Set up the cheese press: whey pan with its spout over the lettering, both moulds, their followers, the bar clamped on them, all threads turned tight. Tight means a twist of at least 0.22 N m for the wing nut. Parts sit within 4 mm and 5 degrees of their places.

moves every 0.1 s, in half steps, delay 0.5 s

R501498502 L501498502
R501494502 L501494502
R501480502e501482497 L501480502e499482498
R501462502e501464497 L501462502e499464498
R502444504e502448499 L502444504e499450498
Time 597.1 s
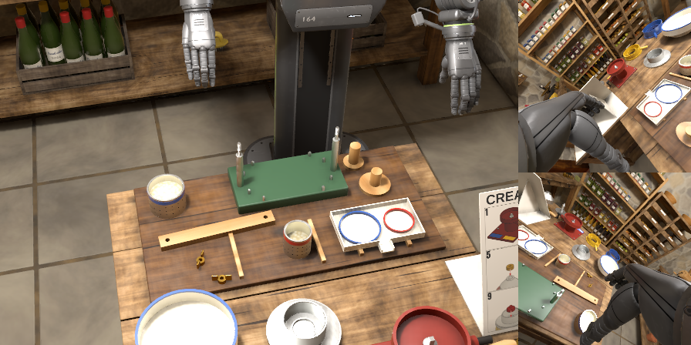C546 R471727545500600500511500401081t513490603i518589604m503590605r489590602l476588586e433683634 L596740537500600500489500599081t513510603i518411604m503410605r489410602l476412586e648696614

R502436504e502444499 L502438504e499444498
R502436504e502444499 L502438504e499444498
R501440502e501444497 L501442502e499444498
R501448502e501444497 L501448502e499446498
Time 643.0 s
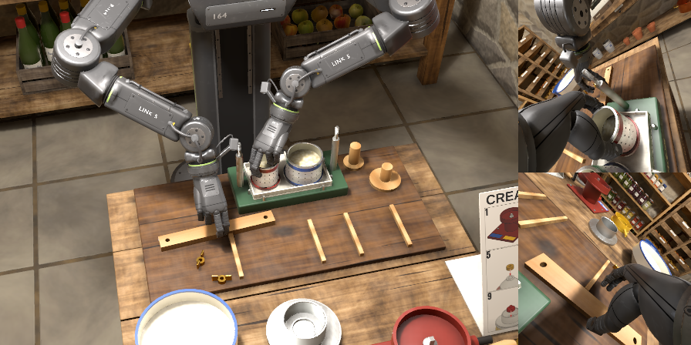C546 R474799504498600507529507405055t512506604i520573606m505573605r491534555l482533550e403723549 L501789537502600499560500580054t513492604i520424607m505426605r492465548l482465543e580713577

Lt500494500i500501500m500506500
Lt500501500i500499500m500499500r500501500
Lt500501500r500501500
Lt500501500i500498501m500498500
L501496502t500502500i500497500m500498500
L501480502t500506500i500495499m500495500r500500501l500500501
L503460501t500514499i500493498m500492500e498466501
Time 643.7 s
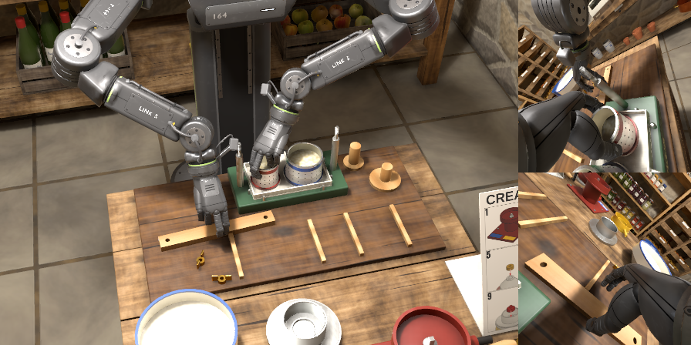C546 R474799504498600507529507405056t512505604i520573606m505573605r491534556l482533550e403723549 L501791537502600499560500580056t513493605i520424607m505425605r492465547l482465543e580715577

L512432498500498500500i500489497r500501505l500502504e509444510
L529414491500496500500t500506500r500501504l500501503e521428521
L562428476500494500500i500496499e536438535
L597458461501494502500m501500500r500500502l500500501e550460545
L622492455501492502500t500499500l500500501e556482550
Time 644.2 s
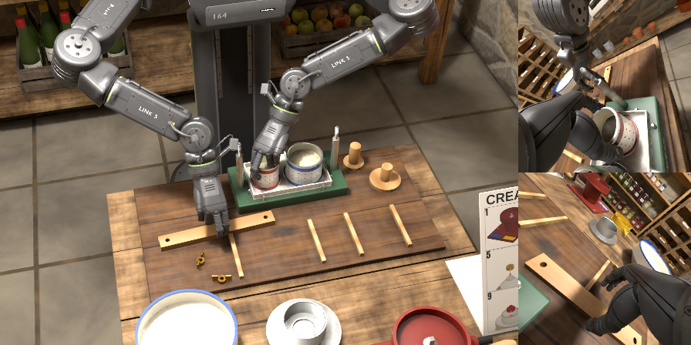C546 R474799504498600507529507405056t512505604i520573606m505573605r491534556l482533550e403723549 L501790537502600499560500580063t513496605i520421607m505422605r492465548l482465544e580714577

L635512457501490502500t500499500i500502501r500500502l500500501e556496551
L642524472500490500500i500503501l500500501e560508558
L643528488500490500500i500504501r500500502l500500501e565524567
R499498503 L643530509500490500500l501501502e569532579
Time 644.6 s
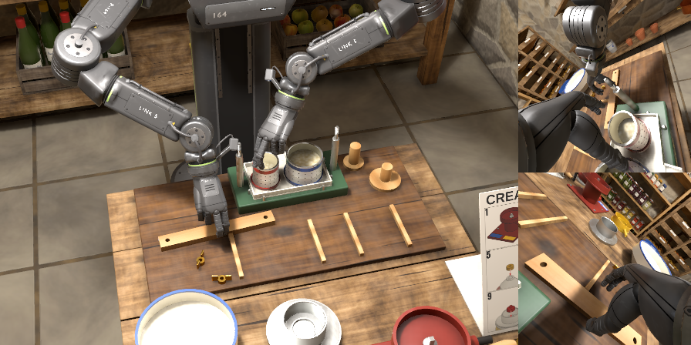C546 R474799504498600507529507405056t512505604i520573606m505573605r491534556l482533550e403723549 L505778535502600499558500581081t513507604i520411604m505415605r492466552l482466547e583704580

L643532526500490500500e568542588
L638530544500490500500e564538597
L631530557500490500500e558536605
L622528566500492500500e552534611
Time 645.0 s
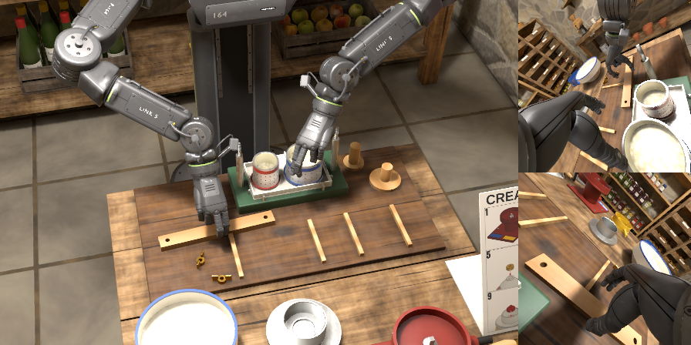C546 R475799504498600507529507405056t512505604i520573606m505573605r491534556l482533550e403723549 L527779528501600500554500584080t513506604i520412605m506415605r492466554l482466548e593702589

L607528567500492500500
L578532553
L546536534502496499500
L520528517
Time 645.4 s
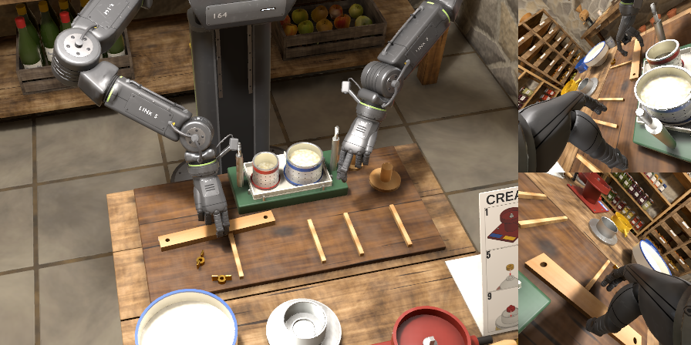C546 R474799504498600507529507405056t512505604i520573606m505573605r491534556l482533550e403723549 L551784531500600500550500587076t513506604i520419607m506415605r492466555l482467550e605708604

hold
hold
hold
hold
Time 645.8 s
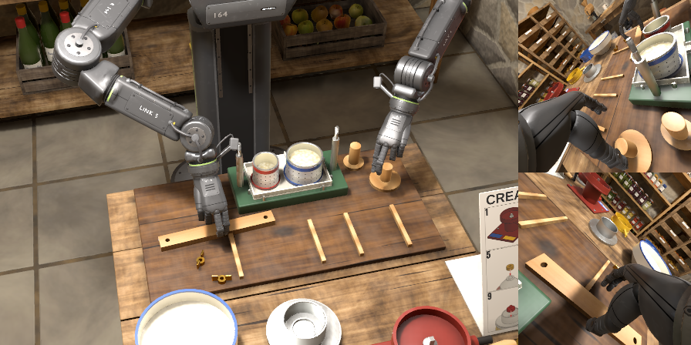C546 R475799504498600507529507405056t512505604i520573606m505573605r491534556l482533550e403723549 L569789541500600499546501589076t513506604i520419607m506415605r492466555l482467550e612713621

hold
hold
L496498499
hold
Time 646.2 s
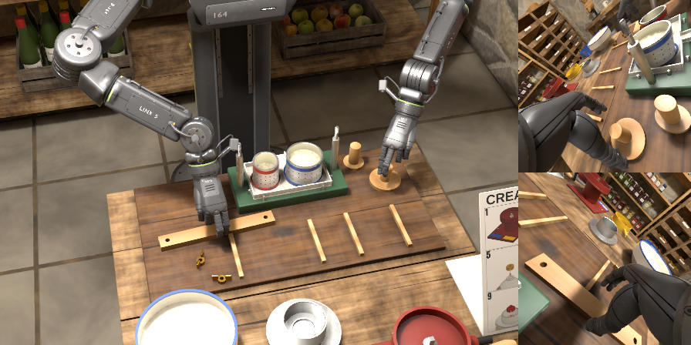C546 R474799504498600507529507405056t512505604i520573606m505573605r491534556l482533550e403723549 L572792543500600500545500589076t513506604i520419607m506415605r492466555l482467550e613714623

hold
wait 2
L499500503t500494500i500499499m500505500
L499502503i500499499
L499506503t500495500i500498499m500505500
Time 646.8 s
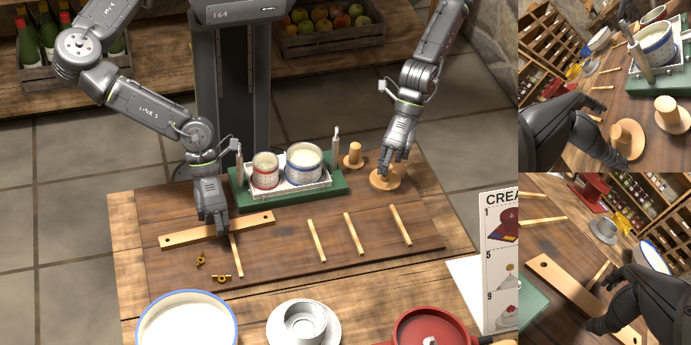C546 R474799504498600507529507405056t512505604i520573606m505573605r491534556l482533550e403723549 L572792543500600500545500589076t513506604i520419607m506415605r492466555l482467550e613714622

L498506501t500495500i501497498m500505500
L498508501t500495500i501497498m500505500
L498508501t500495500i501495498m500505500
L499510503t500495500i500492498m500505500
L499512503t500495500m500505500
L499514503t500496500m500505500
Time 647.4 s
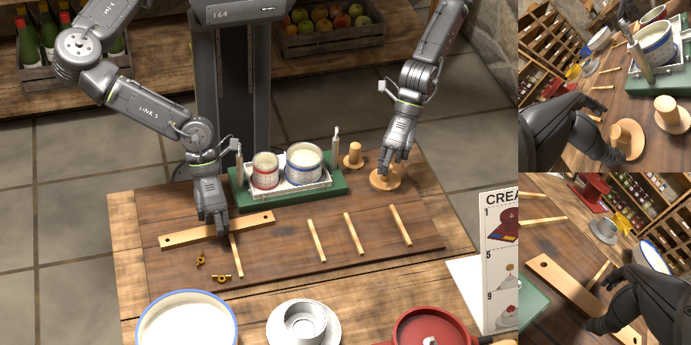C546 R474799504498600507529507405056t512505604i520573606m505573605r491534556l482533550e403723549 L572793543500600500545500589067t513500605i519421607m506420605r492466555l482467550e613715622

L499516503t500496500m500505500
L499514503t500496500m500505500
L498514501t500496500m500505500
L498512501t500497500m500505500
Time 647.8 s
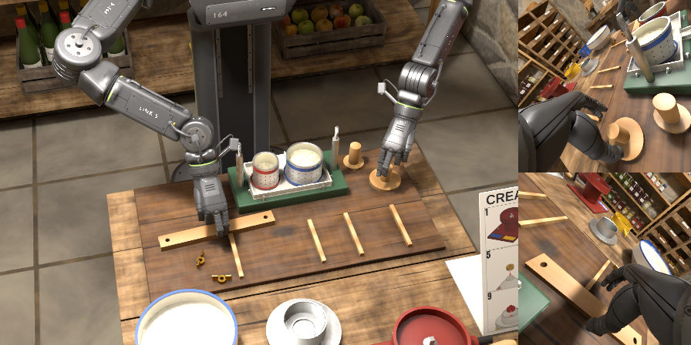C546 R474799504498600507529507405056t512505604i520573606m505573605r491534556l482533550e403723549 L572795543500600500545500589059t513494605i520419607m506427605r492466555l482467550e612715621

L498512501t500497500m500505500
L499510503t500497500m500505500
L499508503t500497500m500505500
Lt500497500m500505500
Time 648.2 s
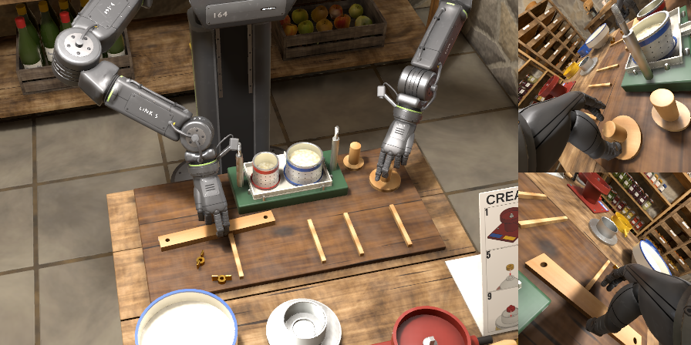C546 R475799504498600507529507405056t512505604i520573606m505573605r491534556l482533550e403723549 L572797543500600500545500589054t513489605i520413605m506433605r492466555l482467550e612716621

L501504502t500497500m500505500
Lt500497500m500506500
Lt500497500m500506500
Lt500497500m500506500
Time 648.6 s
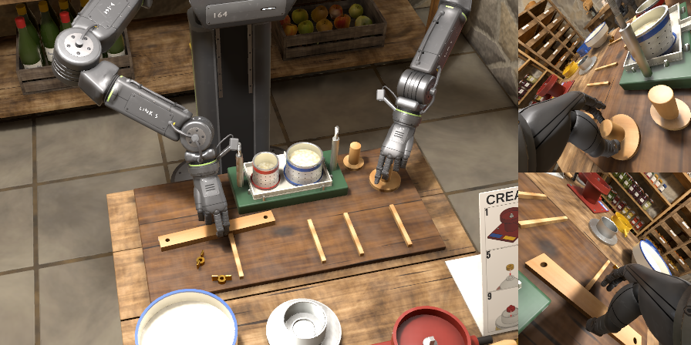C546 R474799504498600507529507405056t512505604i520573606m505573605r491534556l482533550e403723549 L572800543500600500545500589047t513486605i520413605m505439605r492466555l482467550e612717620

Lt500501500m500501499
Lt500496499i500502501m500502498r500500499
Lt500490497i500505501m499504497r500500498l500500498
Lt500487497i500506502m499506498r500500497
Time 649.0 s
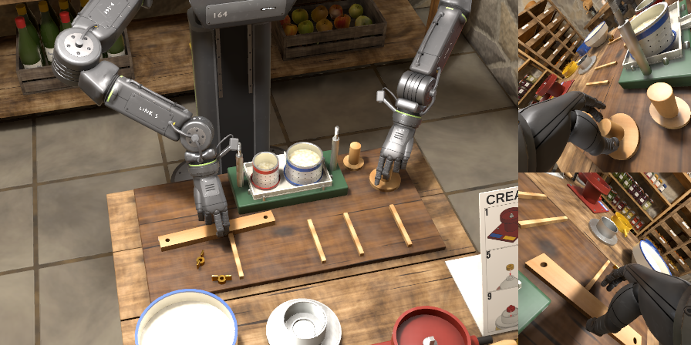C546 R474799504498600507529507405056t512505604i520573606m505573605r491534556l482533550e403723549 L572801543500600500545500589040t513482605i520413605m505446606r492466555l482467550e612718620

Ll501500498
Li500503501m500508497r500500498l501500498
Lr500500498
Li498497499
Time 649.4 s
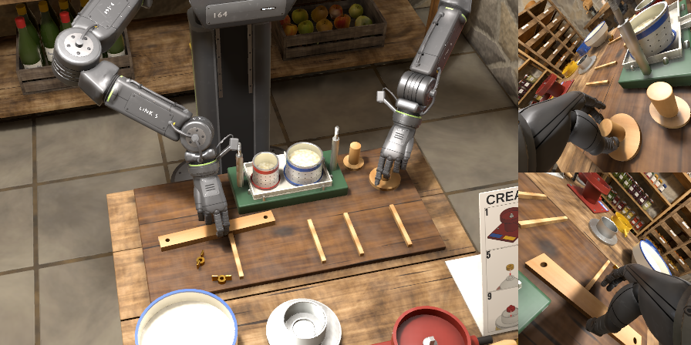C546 R474799504498600507529507405056t512505604i520573606m505573605r491534556l482533550e403723549 L572801543500600500545500589038t513482605i520414605m506448605r492466555l482467550e612718620

Li499507501l500500499
Li500507501
Li501507501
Li500507501
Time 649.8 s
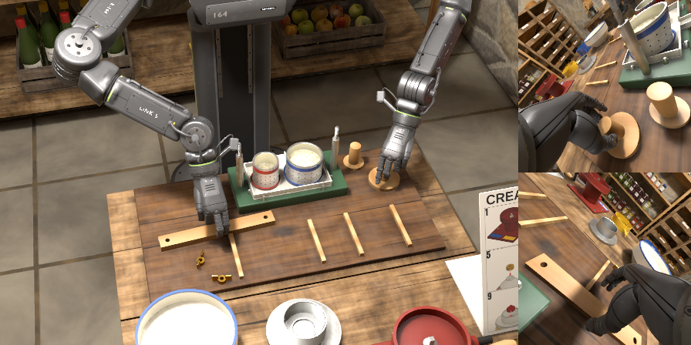C546 R474799504498600507529507405056t512505604i520573606m505573605r491534556l482533550e403723549 L572801543500600500545500589031t514478604i520420607m505448605r492466552l483467547e612718620

Li500507501
Li500507500
Li500507500
hold
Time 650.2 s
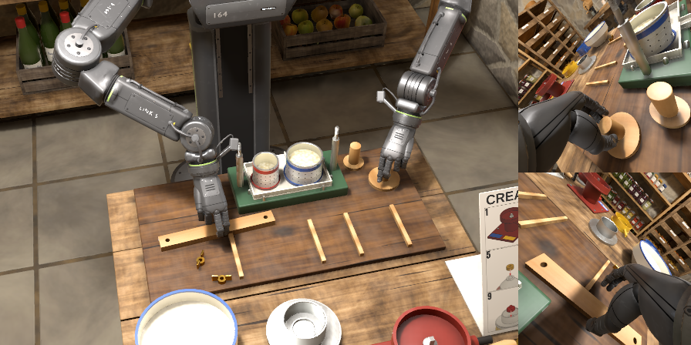C546 R475799504498600507529507405056t512505604i520573606m505573605r491534556l482533550e403723549 L572801543500600500545500589027t514478604i519429608m505448605r492467551l483467546e612718620

hold
Li499497500
Li500505500
hold
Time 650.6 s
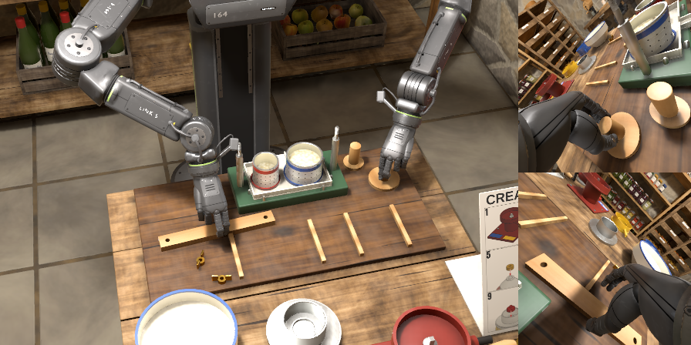C546 R475799504498600507529507405056t512505604i520573606m505573605r491534556l482533550e403723549 L572801543500600500545500589022t514478604i519439609m505448605r492467551l483467546e612718620

hold
Li499506499
Li499507499
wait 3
L496478501
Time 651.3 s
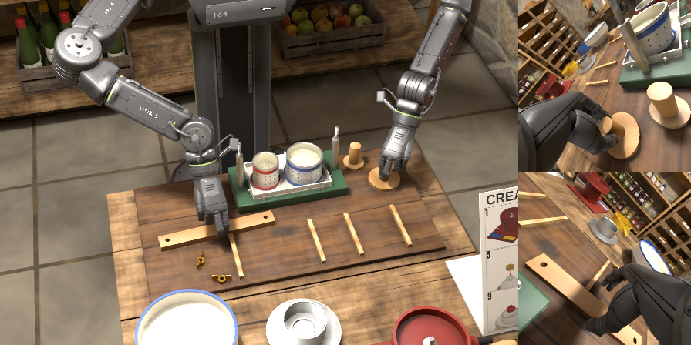C546 R475799504498600507529507405056t512505604i520573606m505573605r491534556l482533550e403723549 L572801543500600500545500589019t514478604i519443608m505448605r492467551l483467546e612718620

L496454499
L486422490
L470400478e499464496
L442396455e488458462
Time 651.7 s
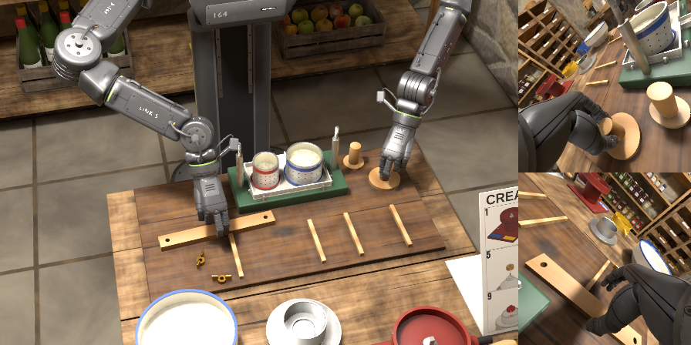C546 R475799504498600507529507405056t512505604i520573606m505573605r491534556l482533550e403723549 L572801543500600500545500589019t513479604i518445608m505449605r492467551l483467546e612718620

L414404439e473456427
L390414438500500500500
L377416451
L369416478
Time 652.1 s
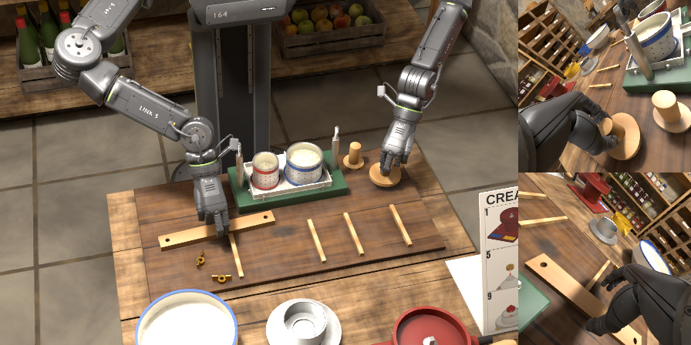C546 R475799504498600507529507405056t512505604i520573606m505573605r491534556l482533550e403723549 L571795542500600500545500589019t513479604i518446608m505450605r492467551l483467546e612716621

L368418508
L370424539499500503500e467460454
L378440559e469464462
L404494560e473494462
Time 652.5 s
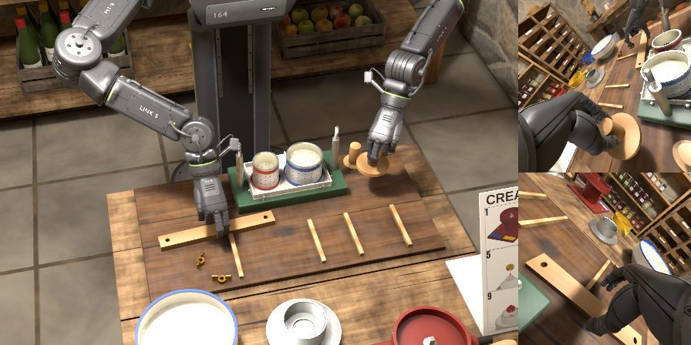C546 R475799504498600507529507405056t512505604i520573606m505573605r491534556l482533550e403723549 L559779533500600500545500589019t513479604i518446608m505450605r492467551l483467546e609709612

L432548549e480524464
L462574531e487542471
L482570516e491542480
L494546508e494528487
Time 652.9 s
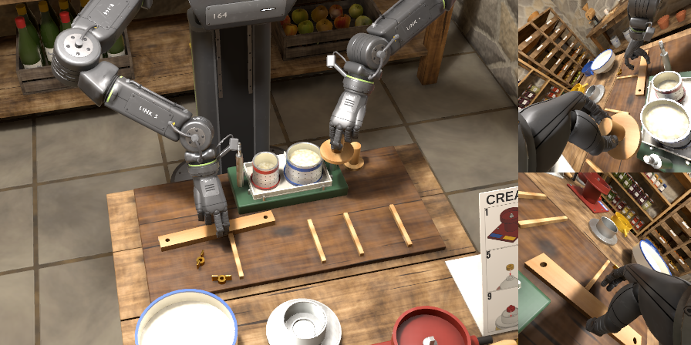C546 R474799504498600507529507405056t512505604i520573606m505573605r491534556l482533550e403723549 L537765532500600500545500590019t513479604i518446608m505450605r492467551l483467546e603702602

hold
hold
hold
hold
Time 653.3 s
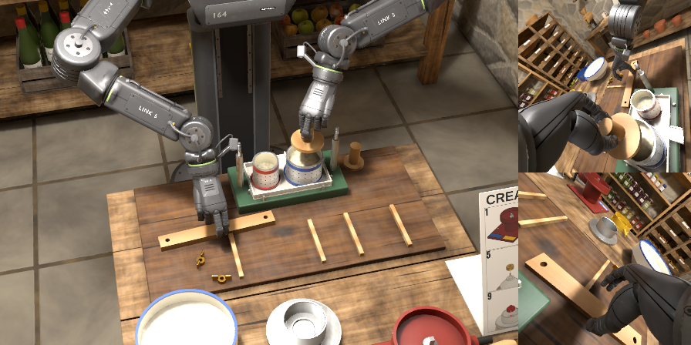C546 R474799504498600507529507405056t512505604i520573606m505573605r491534556l482533550e403723549 L524768540499600500545500590019t513479604i518446608m505450605r492467551l483467546e599704596

hold
hold
hold
L501498502
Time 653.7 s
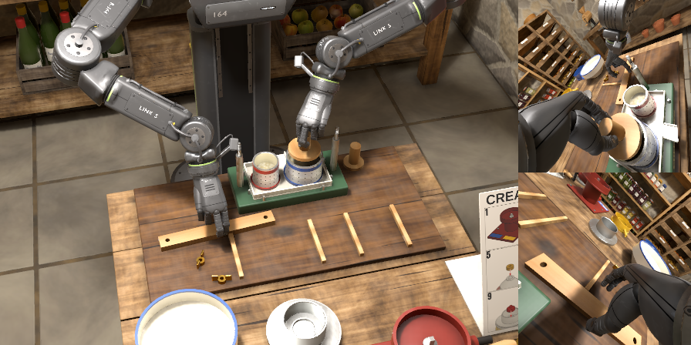C546 R474799504498600507529507405056t512505604i520573606m505573605r491534556l482533550e403723549 L523774541499600500545501589019t513479604i518446608m505450605r492467551l483467546e599707594

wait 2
L503502501
L502506499503500501500
L502510499
L500510500
L501512502
L501512502
L501512502
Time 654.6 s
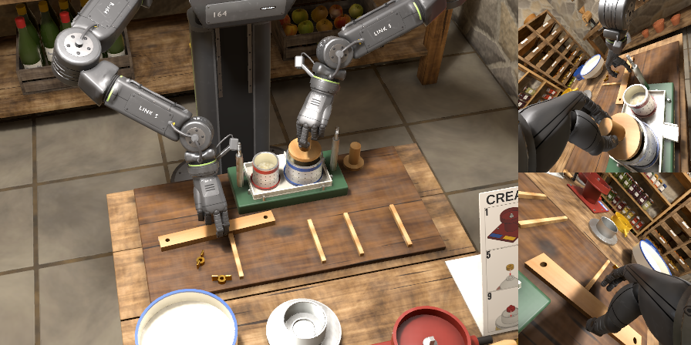C546 R474799504498600507529507405056t512505604i520573606m505573605r491534556l482533550e403723549 L524774541499600500545501589019t513479604i518446608m505450605r492467551l483467546e599707595

L501512502
L499512503
L499510503
L499510503
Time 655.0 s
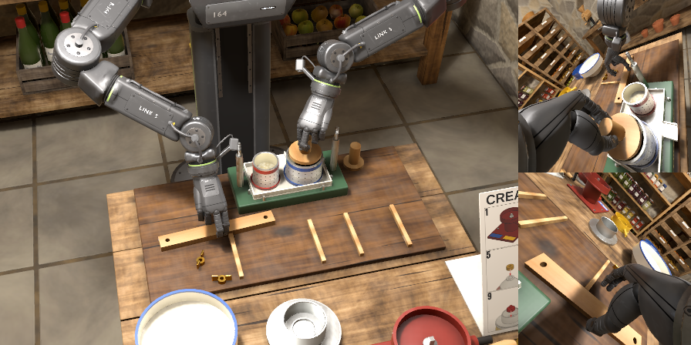C546 R474799504498600507529507405056t512505604i520573606m505573605r491534556l482533550e403723549 L524777541498600501545500589019t513479604i518446608m505450605r492467551l483467546e599708594

L501512502
L501512502
L501512502
L501510502
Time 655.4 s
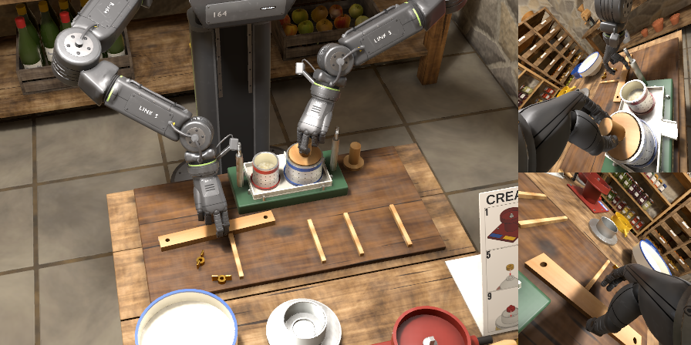C546 R474799504498600507529507405056t512505604i520573606m505573605r491534556l482533550e403723549 L524779541498600501545500589019t513479604i518446608m505450605r492467551l483467546e599710594

hold
hold
hold
L499500503t500494499i500503500m500504499
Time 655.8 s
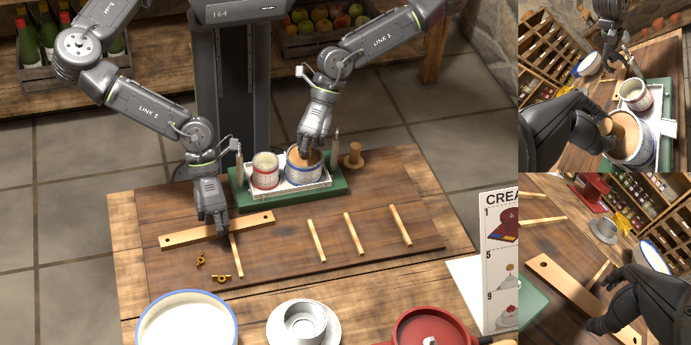C546 R474799504498600507529507405056t512505604i520573606m505573605r491534556l482533550e403723549 L524781541498600501545500589019t513479604i518446608m505450605r492467551l483467546e598711594

L499498503t500499500i500501500m500501500
Lt500501500i500499500m500499500
Lt500501500i499498500m500498500
Lt500502500i499496500m500498500
L501496502t500502500i499493501m500497500
L501480502t500507500i499490499m500491500r500500502l500500501
L503460503500502500500t500512500i500485497m500486500
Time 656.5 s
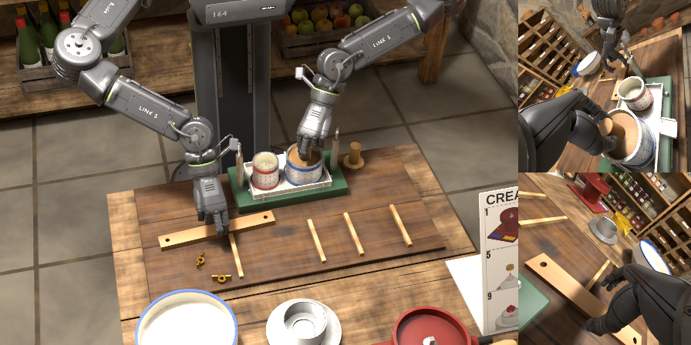C546 R474799504498600507529507405056t512505604i520573606m505573605r491534556l482533550e404723549 L524782541499600501545500589021t513481604i518446608m505449605r492467551l483467546e598712594

L521432512500504500500t500513500i501485497m500485500l500500501
L543416524500508500500t500507500i502492497r500500502l500500501e533444557
L575418544500512500500t500501500i502497499l500500501
L602430558499516498500t500497500l500500501
L620448569499518498500r499500501l500500501
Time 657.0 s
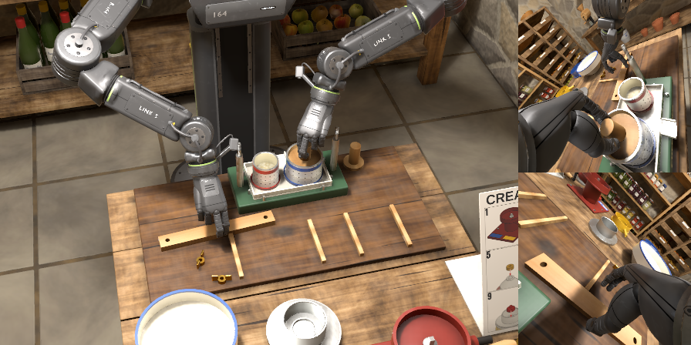C546 R474799504498600507529507405056t512505604i520573606m505573605r491534556l482533550e403723549 L524780541498600501545500589033t513486604i517439609m505442605r492467552l482467547e598711594

L623468570499520498500l500500502
L600522558500518500500i501501500r500500501
L570576541500514500500
L539616523
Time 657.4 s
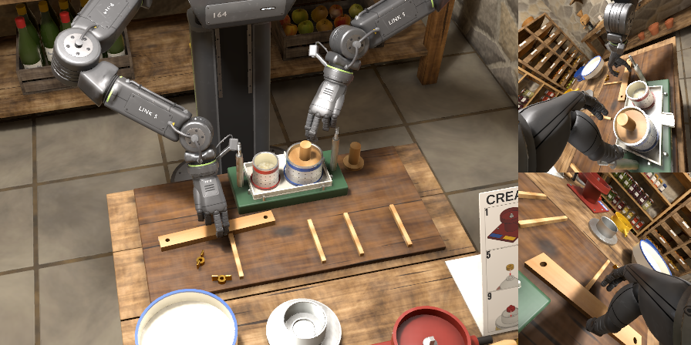C546 R474799504498600507529507405056t512505604i520573606m505573605r491534556l482533550e403723549 L532768545499600501549500587053t513495605i519429606m505430605r492467554l482467548e604704602

L516626512
L504608507
L500580506
L497548505
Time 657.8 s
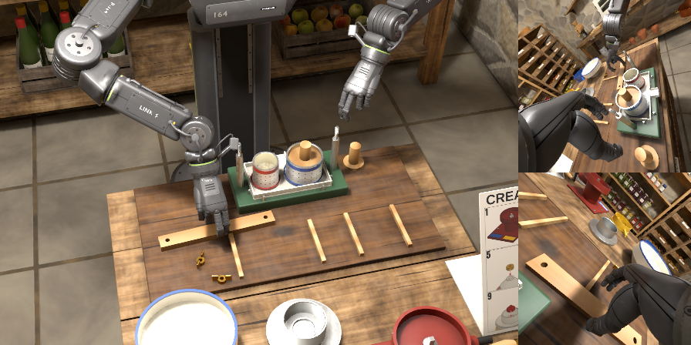C546 R475799504498600507529507405056t512505604i520573606m505573605r491534556l482533550e403723549 L551765555499600500558501581051t513493605i520429606m505429605r492467555l482467550e613706627

hold
L499506503
hold
hold
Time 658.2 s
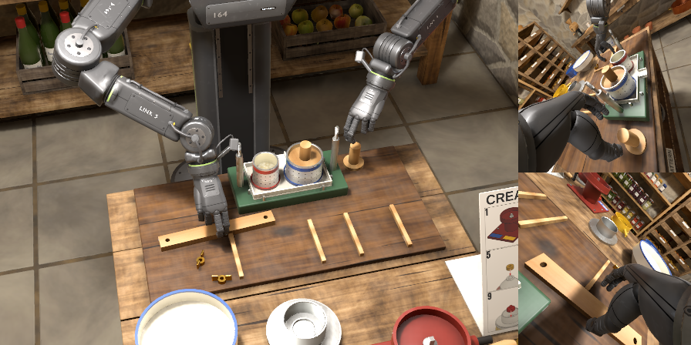C546 R475799504498600507529507405056t512505604i520573606m505573605r491534556l482533550e403723549 L554785557499600500560500580051t513492605i520430606m505429605r492467555l482467550e614713628

L498504501t500495500i500504500m500505500
L498510501
L498520501t500495500i500504500m500505500
L499526503t500496500i500506500m500505500
L499530503t499496500i500506500m500505500
L499530503t499496500i500507500m500505500
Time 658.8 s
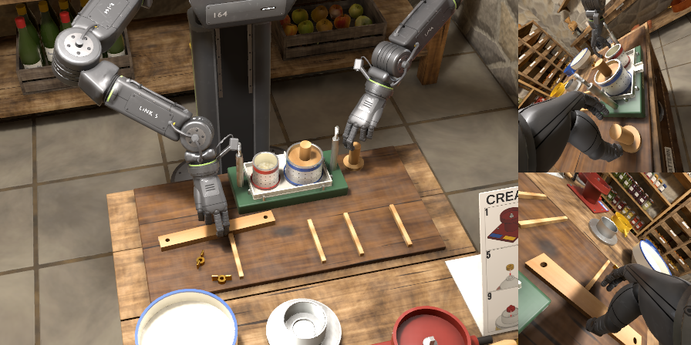C546 R474799504498600507529507405056t512505604i520573606m505573605r491534556l482533550e403723549 L554789557500600500560500580051t513492605i520430606m505429605r492467555l482467550e614715627

L498526501t500496500i500507500m500505500
L499520503499500498500t500496500i500507500m500505500
L498512501t500495500i500507500m500505500
Lt500495500i500507499m500505500
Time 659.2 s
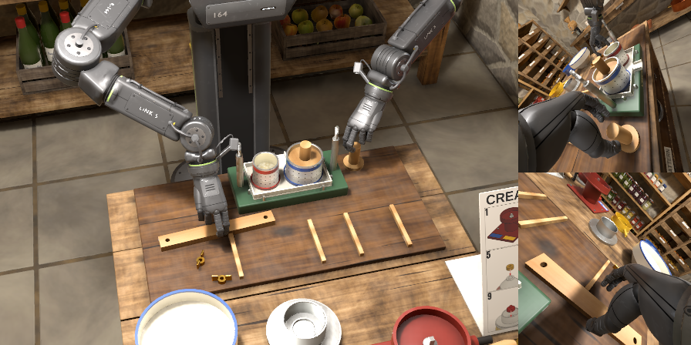C546 R474799504498600507529507405056t512505604i520573606m505573605r491534556l482533550e403723549 L554792557500600500560500580039t513487605i520435606m505436605r492467555l482467550e613716626

Lt500495500m500505500
Lt500500499i499502499m500505500
Lt500495499i499504499m500501499
Lt501488497i499506498m500503498r500499498l500500499
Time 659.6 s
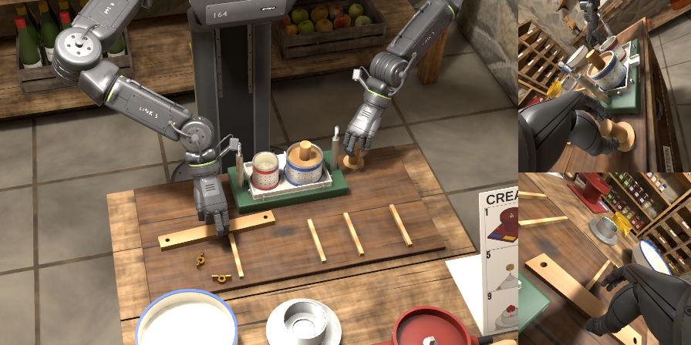C546 R474799504498600507529507405056t512505604i520573606m505573605r491534556l482533550e403723549 L554797557500600500560500580027t513482605i520444606m505442605r492467555l482467550e613718624

Lt501486497i499507498m500503498r500500497l501500498
Lm500504498
Lr500500498l501500498
Lr500500498l500500498
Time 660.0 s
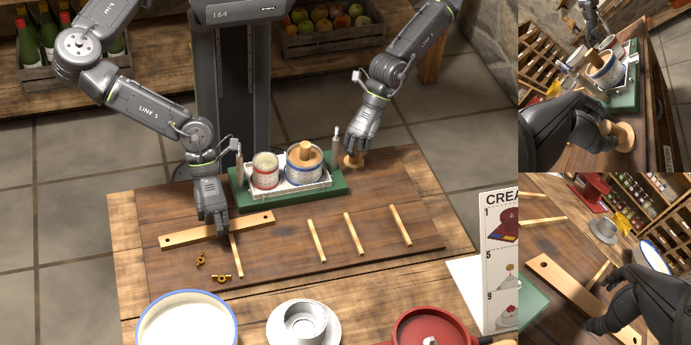C546 R474799504498600507529507405056t512505604i520573606m505573605r491534556l482533550e403723549 L554797557500600500560500580021t512481605i521448606m505447606r492467555l482467550e613718624

Lr500500498l500500498
L499496503
L499478503t502488497r500500498l500499498
L499452503
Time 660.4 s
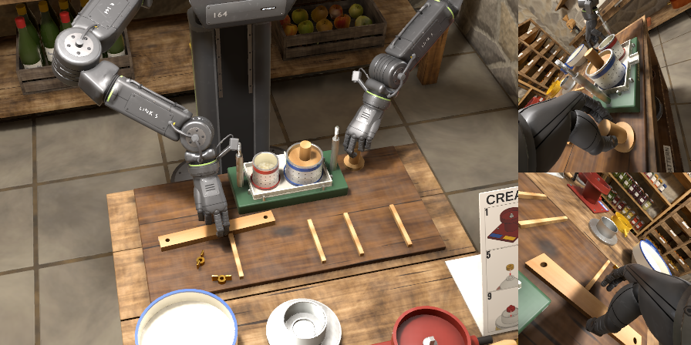C546 R474799504498600507529507405056t512505604i520573606m505573605r491534556l482533550e403723549 L554798557500600500560500580019t512479604i521448606m505447605r492467553l483467548e613718624

L499412503
L495380504r499499498l500499499
L473362508
L446364515t503486497i498508498m500506498l500499499e498456501
L406398521t503485496i498509497r500499499l500499499e488454456
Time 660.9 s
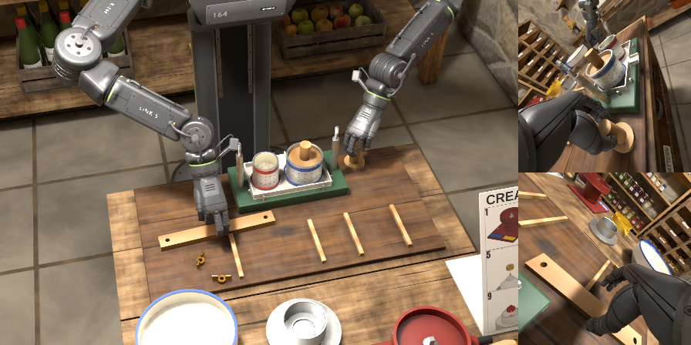C546 R475799504498600507529507405056t512505604i520573606m505573605r491534556l482533550e403723549 L554797557500600500560500580019t512479604i521448606m505447605r492467550l482467545e613718624

L373440521t503484496i498510497
L351476507r500499499
L342496485r500499500
L346502452e410488327
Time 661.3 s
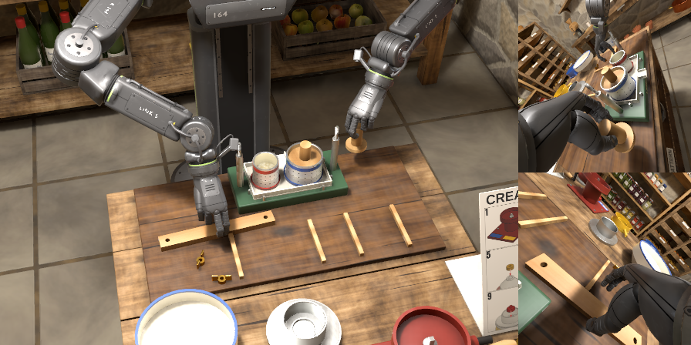C546 R475799504498600507529507405056t512505604i520573606m505573605r491534556l482533550e403723549 L553779558500600500560500580019t512479604i521448606m505447605r492466548l482466544e614713629

L356506424501500504500e392494339
L373506404e392500364
L392506396e394502391
L422514413
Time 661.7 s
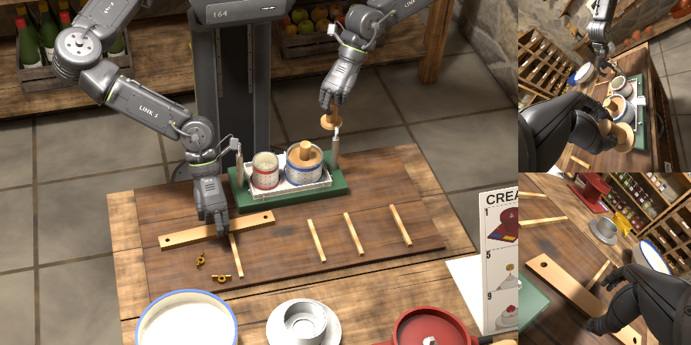C546 R474799504498600507529507405056t512505604i520573606m505573605r491534556l482533550e404723549 L535767560501600500560499580019t513479604i520448606m505447605r492465547l482465543e611706617

L452522440
L477520467
hold
hold
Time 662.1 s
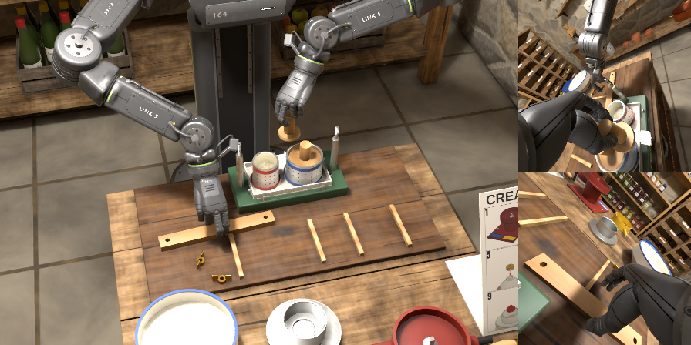C546 R474799504498600507529507405056t512505604i520573606m505573605r491534556l482533550e403723549 L511767549501600501560498580019t513479604i520448606m505447605r492464547l482465543e595704590

hold
L500498500498500501500
hold
L501498502
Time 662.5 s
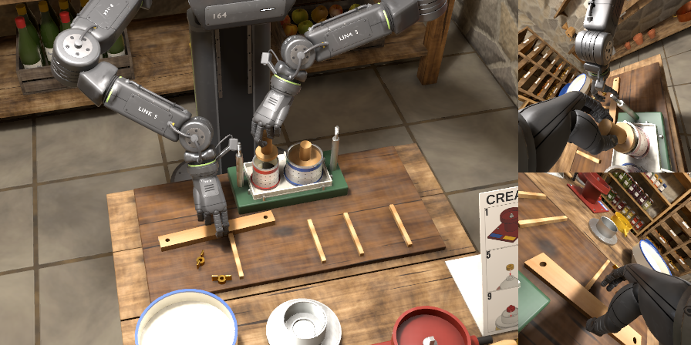C546 R474799504498600507529507405056t512505604i520573606m505573605r491534556l482533550e403723549 L500770537500600502560499580019t513479604i520448606m505447605r492464547l482465543e583706580

hold
L503502501501500502500
L503506501502500506500
L504510501502500508500
L503512501
